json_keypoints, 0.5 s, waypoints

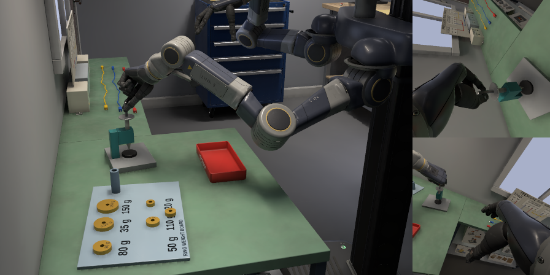R 458 -136 313, 20 23 -95, 98 2 21, 96, tips 15 -12 123, 21 106 124, 4 106 125, -13 107 122, -28 104 102. L 722 138 167, 60 16 -78, -32 95 -4, 0, tips 15 -37 125, 16 -56 126, 7 -44 69, -10 -41 61, -22 -40 56. Base. Camera 546 1345 583, -3 -92 -39, -100 4 0
{"right": {"points": [434.0, -163.7, 427.3, 401.5, -137.4, 300.7, 514.8, -134.7, 325.3], "thumb": [14.9, -12.0, 123.1], "index": [21.1, 105.6, 124.2], "middle": [3.9, 106.3, 125.3], "ring": [-12.5, 106.7, 121.6], "little": [-28.1, 104.4, 102.2]}, "left": {"points": [649.9, 117.9, 261.5, 718.5, 147.0, 166.9, 724.8, 128.1, 167.8], "thumb": [15.4, -36.9, 124.6], "index": [16.5, -55.8, 126.1], "middle": [6.6, -43.8, 69.3], "ring": [-9.6, -41.2, 61.3], "little": [-21.6, -40.2, 55.7]}, "base": [0.0, 0.0, 0.000]}

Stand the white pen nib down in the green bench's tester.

{"right": {"points": [433.7, -163.7, 427.3, 401.3, -137.5, 300.7, 514.6, -134.8, 325.5]}, "left": {"points": [649.3, 117.8, 254.2, 717.8, 147.0, 159.6, 724.1, 128.0, 160.4], "index": [16.4, -55.8, 126.1], "middle": [6.6, -43.8, 69.2], "ring": [-9.7, -40.5, 61.9], "little": [-21.2, -39.7, 56.1]}, "base": [-0.2, 0.1, 0.000]}
